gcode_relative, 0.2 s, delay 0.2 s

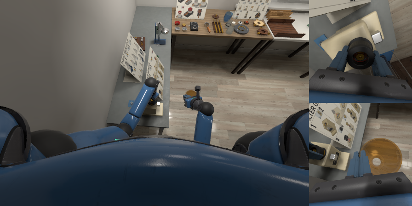R 451 -209 309, 68 19 -71, 27 -96 0, 4. L 480 23 201, 0 0 -100, -64 -77 0, 58. Base. Camera 91 0 988, 42 0 -91, 1 -100 0

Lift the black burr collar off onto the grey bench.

T1 G91 G1 X0.0 Y0.0 Z0.0 A0.0 B0.0 C0.0 S4.0
T2 G91 G1 X-2.7 Y5.5 Z19.4 A-0.1 B-0.1 C0.5 S47.8
